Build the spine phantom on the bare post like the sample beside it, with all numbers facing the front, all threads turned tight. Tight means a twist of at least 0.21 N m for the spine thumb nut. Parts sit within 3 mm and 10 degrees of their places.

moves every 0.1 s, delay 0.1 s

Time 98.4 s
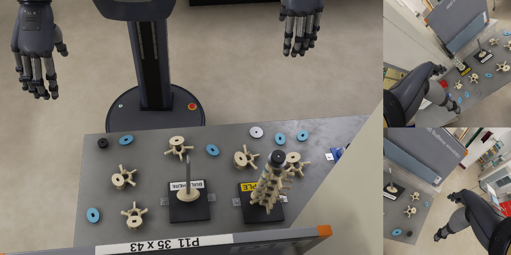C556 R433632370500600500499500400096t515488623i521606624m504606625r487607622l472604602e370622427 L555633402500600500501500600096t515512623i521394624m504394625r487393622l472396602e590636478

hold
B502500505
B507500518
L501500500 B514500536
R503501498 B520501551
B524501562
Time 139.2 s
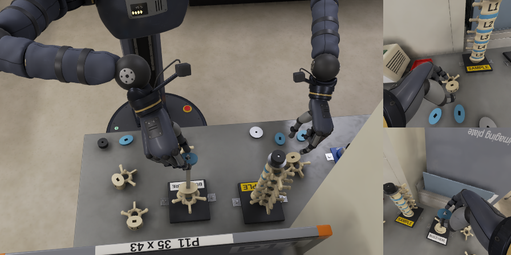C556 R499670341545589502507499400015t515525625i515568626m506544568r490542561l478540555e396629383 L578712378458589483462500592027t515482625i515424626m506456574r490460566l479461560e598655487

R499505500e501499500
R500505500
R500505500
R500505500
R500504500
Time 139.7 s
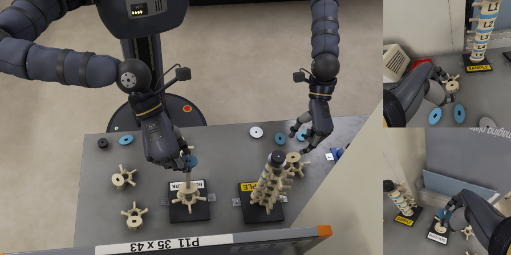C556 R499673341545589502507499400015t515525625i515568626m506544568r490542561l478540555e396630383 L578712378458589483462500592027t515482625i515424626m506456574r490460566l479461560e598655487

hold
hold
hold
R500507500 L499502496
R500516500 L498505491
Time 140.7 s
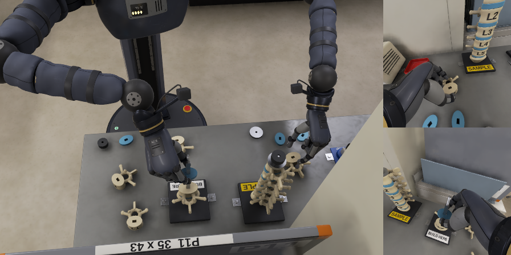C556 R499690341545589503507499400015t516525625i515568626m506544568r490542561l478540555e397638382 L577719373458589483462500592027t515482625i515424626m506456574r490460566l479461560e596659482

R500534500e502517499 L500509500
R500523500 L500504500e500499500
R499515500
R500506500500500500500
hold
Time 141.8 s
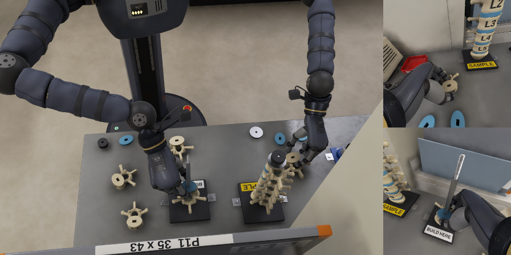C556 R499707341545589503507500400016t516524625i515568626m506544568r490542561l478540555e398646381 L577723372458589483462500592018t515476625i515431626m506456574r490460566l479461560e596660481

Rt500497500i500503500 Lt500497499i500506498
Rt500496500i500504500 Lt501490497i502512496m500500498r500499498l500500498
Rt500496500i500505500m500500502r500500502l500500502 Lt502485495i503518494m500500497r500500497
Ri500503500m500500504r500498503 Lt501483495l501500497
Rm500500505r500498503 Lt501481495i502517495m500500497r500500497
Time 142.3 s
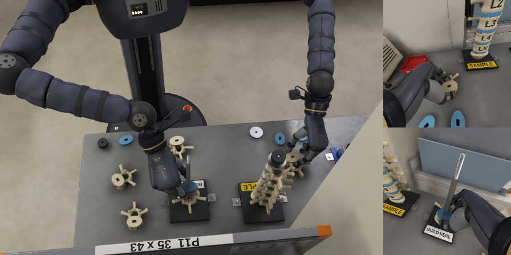C556 R499707341545589503507500400024t515520625i515574626m506544570r490541562l478540556e398646381 L577723372458589483462500592016t515476625i516433626m506456571r490460563l479461558e596660481

Rm500500504r500499503l500500502 Lm500500497r500500497l501499497
Lt501482496m500500497
Lm500500497r500500497l500500498
Rm500500501r500500501 Lm500500497l500500498
hold
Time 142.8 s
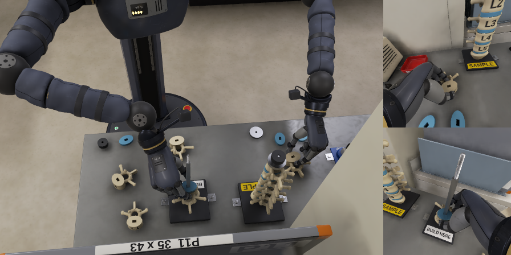C556 R499707341545589503507500400025t515519625i515574626m506543574r490540565l478540558e398646381 L577723372458589483462500592016t515476625i515433626m506456567r490460559l479461554e596660481

Rl501499501 Lm500500497r500499498l500499498
R499499500t500498500i500502500 L500498500
R496496500 L499491500
R491492501 L496481500m500499498r499499499l500499499
R482488506500498500500 L487469500500501500500
R472488512500496500500 L477460500500502500500
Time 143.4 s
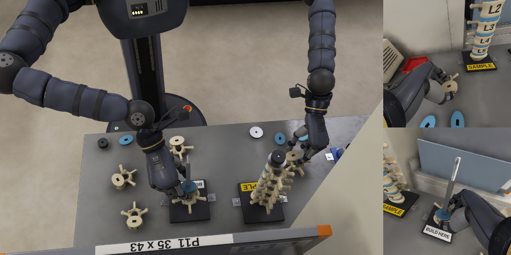C556 R496705341545589503507500400027t515517625i515576626m506543574r490540566l479539559e394644382 L576718372458589483462500592017t515476625i515433626m506455563r490459557l478459552e597657482

R463491521500493500500 L467456499500503500500r500499499l500499499
R459496531500490500500 L460455497500504500500
R458500537500488500500 L456455495500504500500e498483487
R460504539501486500500 L455457493500505500500
R461507540501485500500e454499528 L455458491500505500500
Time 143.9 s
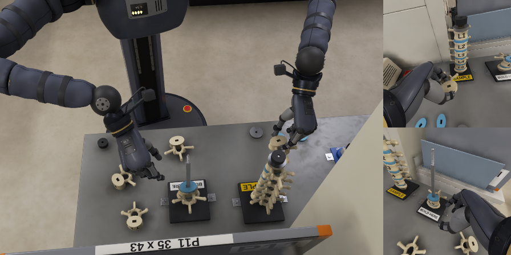C556 R476702356544589510523499403027t515517625i515576626m506543574r490540566l479539559e369644392 L557695371457589485467500595017t515476625i515433626m506455562r490458556l478458551e596649477

R462509541501485500500e456500531 L455458488500505500500
R463509541500485500500e458502534 L456459485500505500500
R463511540500485500500e462503536 L456460482500506501500
R465513539501486500500e465504537 L457462478500506501500e490488480
R468515537501487500500 L457464474500505500500e475483460
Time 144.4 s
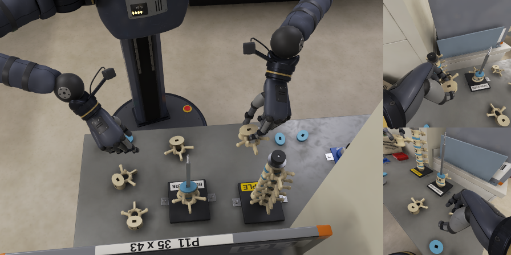C556 R456707378540589521548499412028t515517625i515576626m506543574r490540566l479539559e347645410 L533673363456589490477500597017t515476625i515433626m506455562r490458556l478458551e589641460

R475516530500490501500 L456467470501505500500e469482457
R482517521500493501500 L456470467500505500500
R489516513501496500500 L458479467499505500500
R496512506501498500500 L460485469499504500500
R499507502 L468494477500503500500
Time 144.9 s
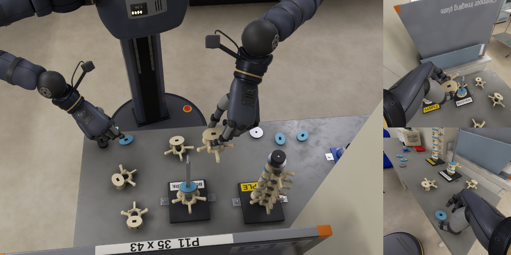C556 R446714390537589527560499420028t515517625i515576626m506543574r490540566l479539559e340647419 L512659349455589494486500599017t515476625i515433626m506455562r490458556l478458551e574634442

L476501485
L485504492
L492504496499500500500
L497503499e499497500
Le500497500
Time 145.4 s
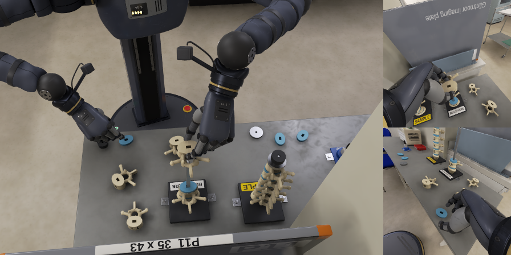C556 R445716391536589527560500420028t515517625i515576626m506543574r490540566l479539559e340648419 L500659341455589495489500599017t515476625i515433626m506455562r490458556l478458551e564634433

hold
hold
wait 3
L501500501
hold
hold
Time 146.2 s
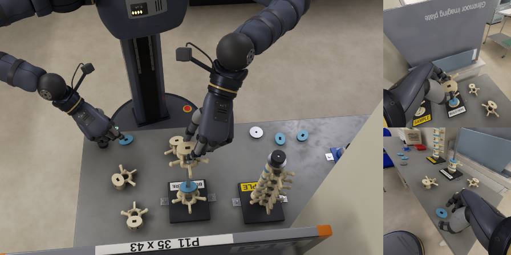C556 R446716391536589527560500420028t515517625i515576626m506543574r490540566l479539559e340648419 L500659341455589495489500599017t515476625i515433626m506455562r490458556l478458551e564634434

hold
hold
L499502500
L499504500
L499505501
L500504501
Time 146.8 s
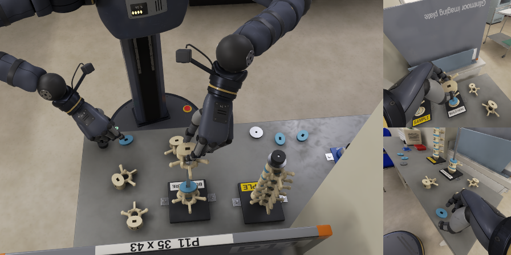C556 R446716391536589527560500420028t515517625i515576626m506543574r490540566l479539559e340648419 L500660341455589495489500599017t515476625i515433626m506455562r490458556l478458551e564634433

L501504500
L500505500
L500505500
L500505500
L500505500
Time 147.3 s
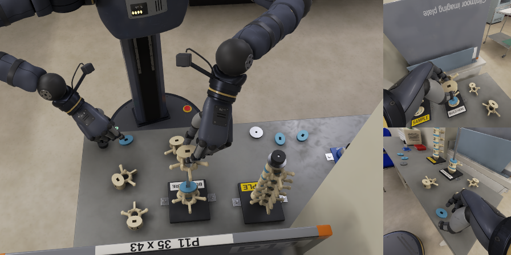C556 R446716391536589527560500420028t515517625i515576626m506543574r490540566l479539559e340647419 L500663341455589495489500599017t515476625i515433626m506455562r490458556l478458551e564635434

L500506501
L500506501
L500505500
L500505500
L500505500
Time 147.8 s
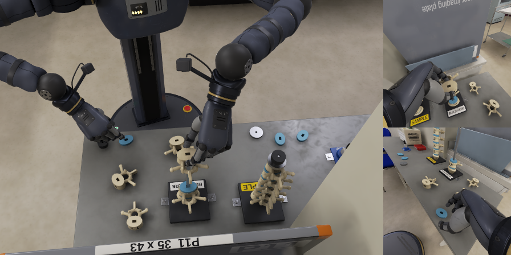C556 R446716391536589527560500420028t515517625i515576626m506543574r490540566l479539559e340647419 L500666341455589495489500599017t515476625i515433626m506455562r490458556l478458551e565637434

L500505501
L500505501
L500505500t500482495r500499500
L500506500
L500505500
